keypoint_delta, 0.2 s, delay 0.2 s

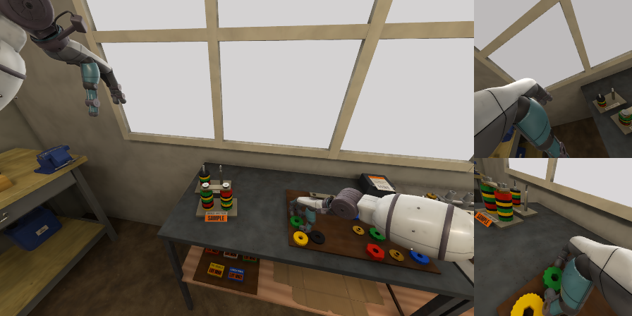R 266 641 509, -28 96 -8, -27 0 96, 34, tips 23 21 139, 24 96 140, 9 54 93. L -399 132 541, 0 100 0, 7 0 -100, 119, tips 22 14 152, 30 -130 154, 6 -130 154. Base. Camera 662, 0 52 86, 100 0 0

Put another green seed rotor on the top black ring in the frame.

R499500500499499507503499493t501505495i501497496m500500500 L500500500 B500500500
